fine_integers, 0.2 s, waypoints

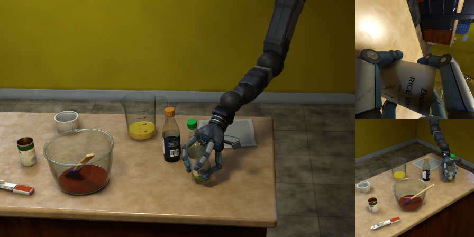R 588 -322 990, 72 -42 -55, -2 -81 59, 44, tips 0 -41 145, 19 -2 141, -3 20 141, -35 2 144. Camera 2104 -142 1998, -87 -13 -48, -12 99 -4
58791,-32203,98958,23255,2989,10056,4417,0,-4064,14460,1921,-164,14144,-278,1953,14145,-3509,210,14412

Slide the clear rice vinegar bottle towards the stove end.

58675,-27938,99007,23263,3399,10232,2892,0,-3366,14329,1516,533,14040,569,1551,14045,-2511,-691,14013
